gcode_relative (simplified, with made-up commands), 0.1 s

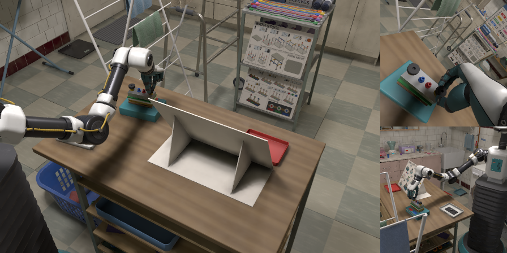R 598 -463 132, -2 -1 -100, 100 -8 -1, 20, tips 16 30 124, 23 64 125, 7 65 124, -10 41 58, -21 41 53. Base. Camera -614 -804 993, 75 11 -65, 14 -99 -1

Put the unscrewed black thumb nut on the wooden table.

G91 G1 X0.4 Y0.1 Z0.1 A0.0 B0.0 C8.6 S4.8
